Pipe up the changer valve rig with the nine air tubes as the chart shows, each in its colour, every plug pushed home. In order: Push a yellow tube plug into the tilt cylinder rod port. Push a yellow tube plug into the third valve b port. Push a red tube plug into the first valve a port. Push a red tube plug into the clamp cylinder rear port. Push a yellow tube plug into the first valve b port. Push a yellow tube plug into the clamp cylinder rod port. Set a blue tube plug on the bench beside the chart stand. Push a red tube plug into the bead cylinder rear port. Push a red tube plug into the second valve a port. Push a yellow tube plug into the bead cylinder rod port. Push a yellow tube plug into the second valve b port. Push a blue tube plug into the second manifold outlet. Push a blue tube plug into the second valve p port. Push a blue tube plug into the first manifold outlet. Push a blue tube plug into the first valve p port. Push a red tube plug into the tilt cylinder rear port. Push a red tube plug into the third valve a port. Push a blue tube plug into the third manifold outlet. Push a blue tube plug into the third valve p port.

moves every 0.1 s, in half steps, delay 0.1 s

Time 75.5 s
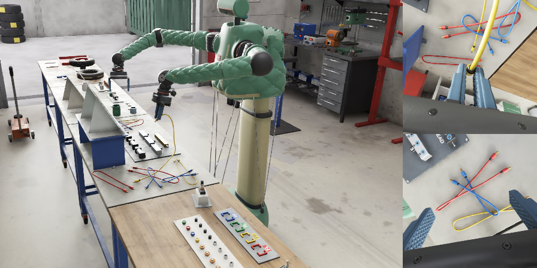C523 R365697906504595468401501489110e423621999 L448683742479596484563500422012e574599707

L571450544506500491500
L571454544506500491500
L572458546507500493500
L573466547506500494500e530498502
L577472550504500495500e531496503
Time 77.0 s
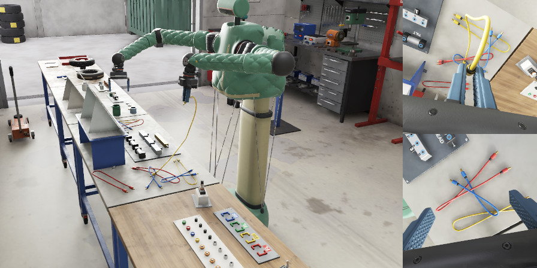C523 R365697906504595468401501489110e423621999 L483667764489599491562500422012e599599707

hold
hold
hold
hold
L515480497
L528462491502498499500
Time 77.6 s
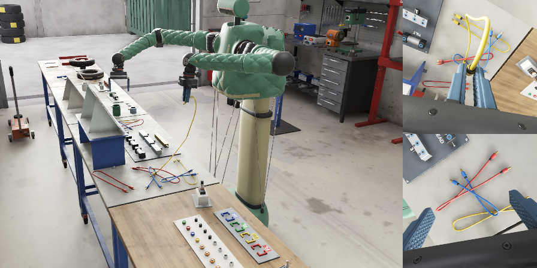C523 R365697906504595468401501489110e423621999 L483667764489599491562500422012e598599707

L540446485503498498500
L545438484
L548434482502500496500
L547436483
L540444485502500496500
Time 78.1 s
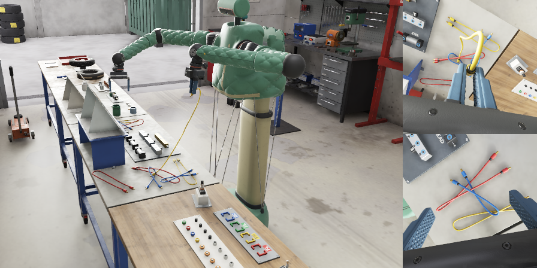C523 R365697906504595468401500489110e423621999 L493653760491599493563500422012e611602709

L533454488
L520474494
hold
hold
L501496502
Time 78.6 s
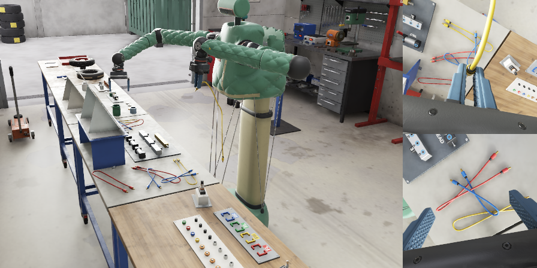C523 R365697906504595468401501489110e423621999 L498645758492599494563500422012e618604710

hold
hold
L504496502
L505496504
hold
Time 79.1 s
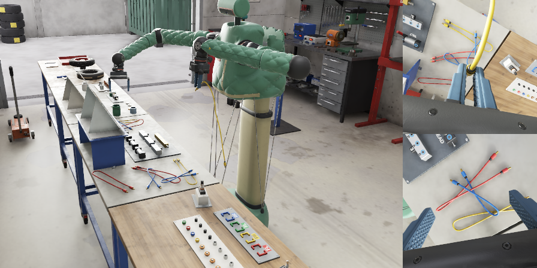C523 R365697906504595468401501489110e423621999 L498645758492599494563500422012e618604710

hold
hold
hold
hold
hold
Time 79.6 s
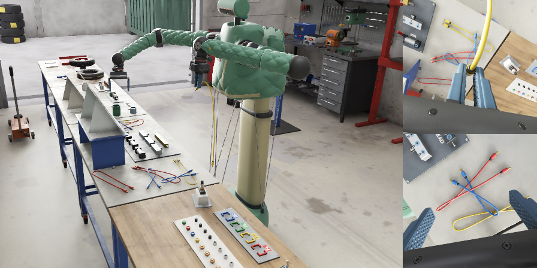C523 R365697906504595468401501489110e423621999 L498645758492599494563500422012e618604710

hold
hold
hold
hold
hold
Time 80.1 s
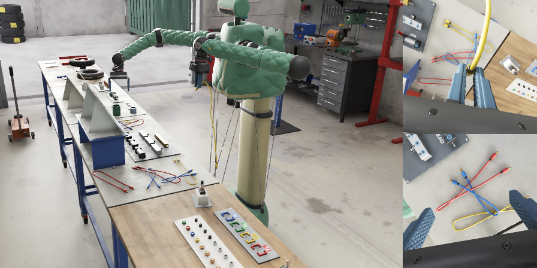C523 R365697906504595468401501489110e423621999 L498645758492599494563500422012e618604710

hold
hold
hold
hold
hold
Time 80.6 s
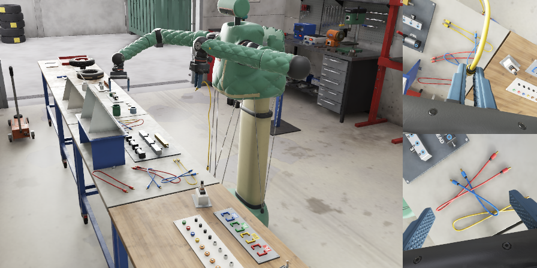C523 R365697906504595468401501489110e423621999 L498645758492599494563500422012e618604710

hold
hold
hold
hold
hold
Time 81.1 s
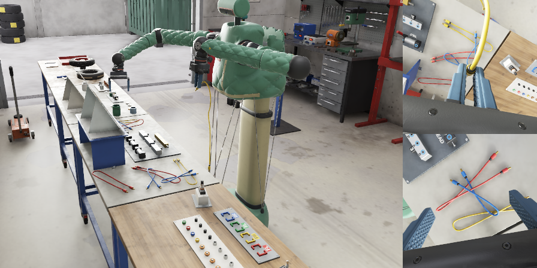C523 R365697906504595468401501489110e423621999 L498645758492599494563500422012e618604710

hold
hold
hold
hold
hold
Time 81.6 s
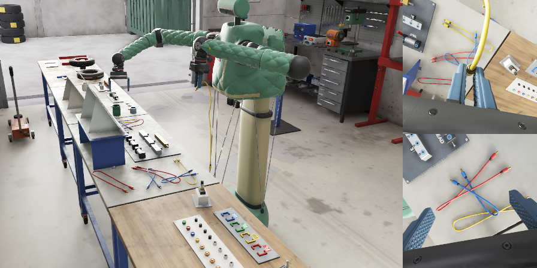C523 R365697906504595468401501489110e423621999 L498645758492599494563500422012e618604710

hold
hold
hold
hold
hold
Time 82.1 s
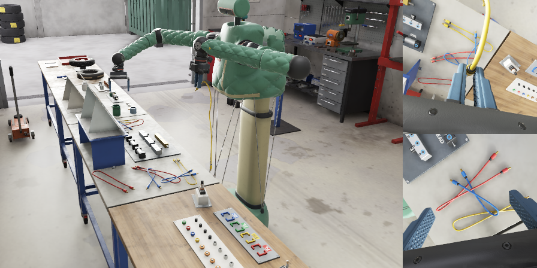C523 R365697906504595468401501489110e423621999 L498645758492599494563500422012e618604710

hold
hold
hold
hold
hold
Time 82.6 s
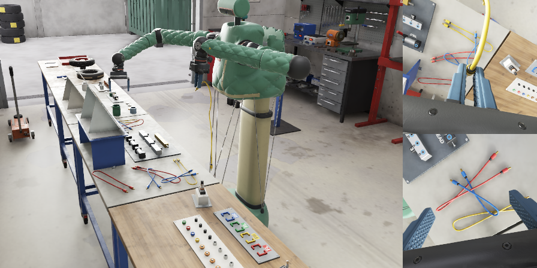C523 R365697906504595468401501489110e423621999 L498645758492599494563500422012e618604710

hold
hold
hold
hold
hold
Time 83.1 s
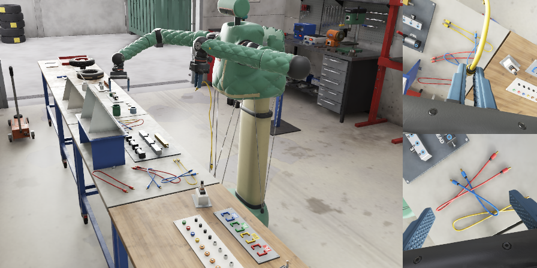C523 R365697906504595468401501489110e423621999 L498645758492599494563500422012e618604710

hold
hold
hold
hold
hold
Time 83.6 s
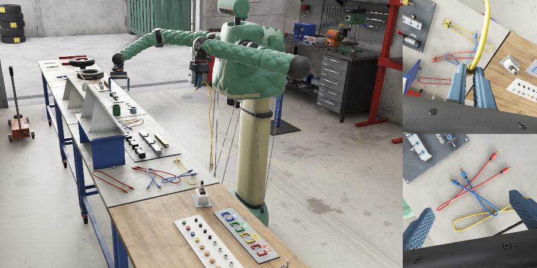C523 R365697906504595468401501489110e423621999 L498645758492599494563500422012e618604710

hold
hold
L498480501504486495500e473476496
L494462502508470490500e462462494
L488446501511458488500
L487442502514450488500
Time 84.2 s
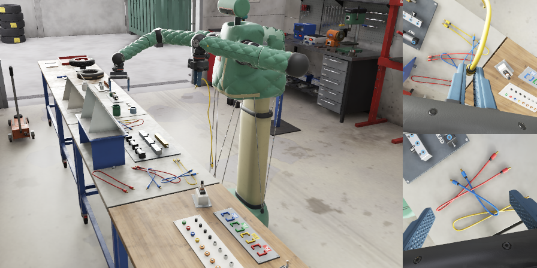C523 R365697906504595468401501489110e423621999 L497639758498600497576500434012e614599710

L485448503515444490500
L487462502513442494500
L487480502511444495500
L487492502509442496500e480482499
L484498501509442499500
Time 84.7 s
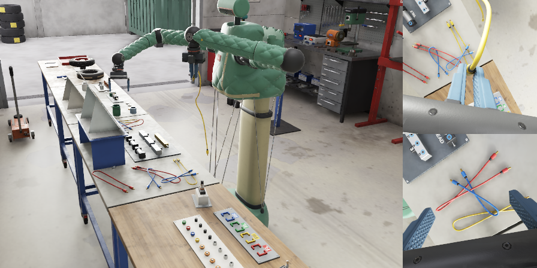C523 R365697906504595468401501489110e423621999 L493631758503600508597499474012e609596710

L482498502507442500500
L482498502507444503500
L482496502507442503500
L482496502508442502500
L481498501508440502500e490492499
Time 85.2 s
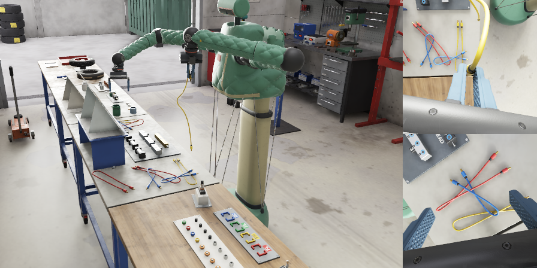C523 R365697906504595468401501489110e423621999 L488632759496599515597500526012e609595710

L481498501508442504500e491492501
L481498501506440506500e493496500
L481502503505442504500e487494499
L479504505503442505500
L478504503503442505500
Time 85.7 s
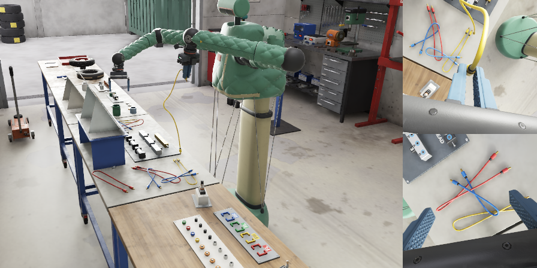C523 R365697906504595468401500489110e423621999 L482632759485598515571499570012e610595710

L478504503503442505500
L479506502502442503500
L479506502501442504500e477482498
L479506502502442506500e474478501
L479504502502442506500
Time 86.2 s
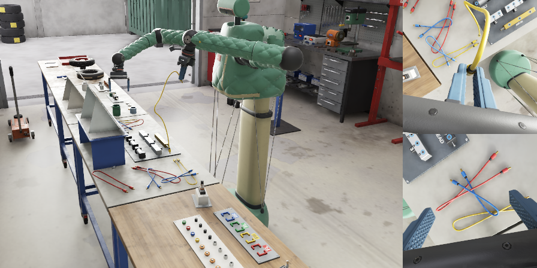C523 R365697906504595468401501489110e423621999 L475635759475597506521500598012e607593710

L481506501501442504500
L479512502499444506500
L479530505498452508500
L478552507498464508500e463492496
L479584512499478510500e461504495
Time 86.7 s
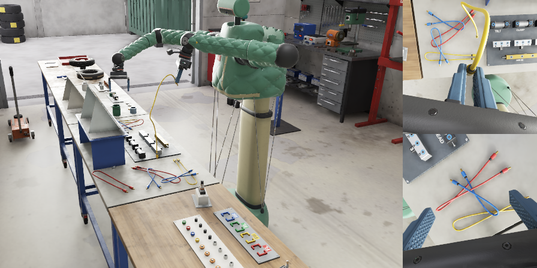C523 R365697906504595468401501489110e423621999 L470640759470595494479500598012e602590709

L477608516498490511500e457514493
L472620523497498514500e447520492
L464618529496500515500e428518493
L450612541496502515500e406512493
L440606550497502514500e381512498
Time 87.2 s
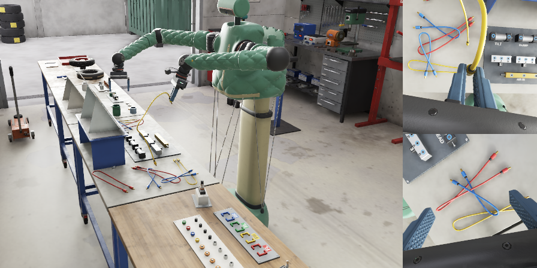C523 R365697906504595468401500489110e423621999 L460671766460591489472500596012e588594707

L431602559497502514500e364516502
L428596558496500515500e360524507
L428598561496500515500
L428596558496500515500
L427596556496502515500e366558523
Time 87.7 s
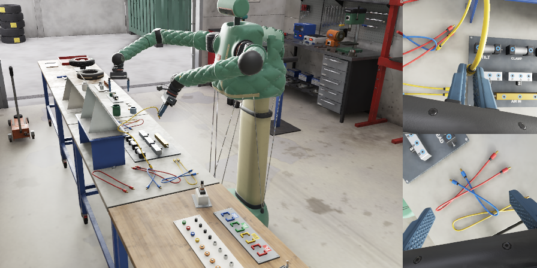C523 R365697906504595468401501489110e423621999 L443694779451586486472500596012e562599708

L425596553497502514500
L421596551497500514500
L419594545496500512500e384578539
Re491510487 L417596541498500511500e390578545
Re489498488 L421592536498500511500e405576545
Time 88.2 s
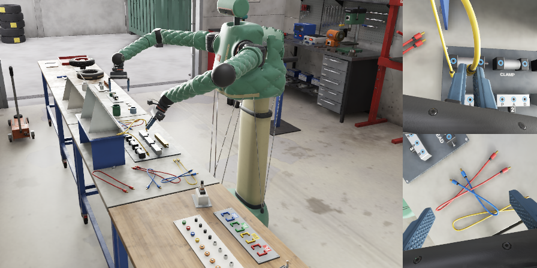C523 R365697906504595468401501489110e423621999 L423719792442580484473500596012e532616715

L438586530498500508500e424574541
L458580521497500507500e442570536
L480560509e465554526
L496546501e481538515
L502524499
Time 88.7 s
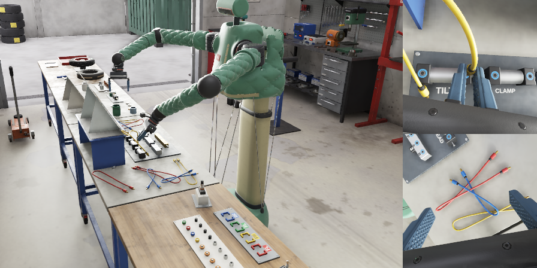C523 R365697906504595468401501489110e423620999 L411740798438577483472499596012e516632724

hold
hold
hold
hold
hold
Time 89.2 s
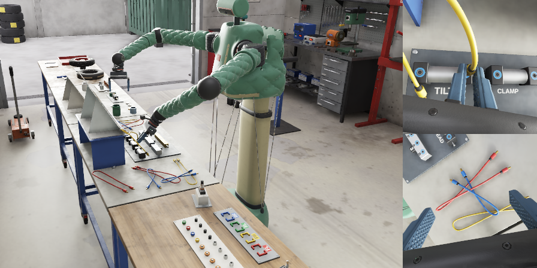C523 R365697906504595468401501489110e423620999 L411742798438577483472499596012e515635725

L504498495
hold
L502498496
hold
hold
L503506501501500502500
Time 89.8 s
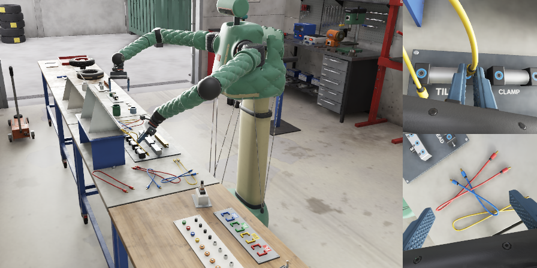C523 R365697906504595468401501489110e423620999 L410742797438577483472499596012e516635724

L503516501501500504500
L504522499
L504518499
L503510501
hold
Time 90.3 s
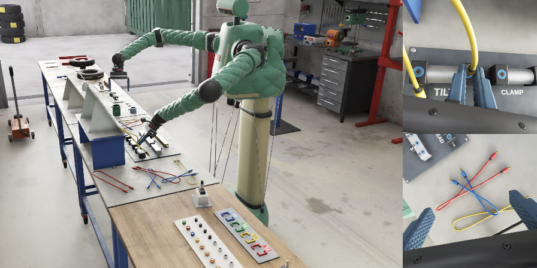C523 R365697906504595468401501489110e423620999 L411746797437575483472499596012e516639725

hold
hold
L502510499e483504511
L502520499502500499500
L502534499502500496500
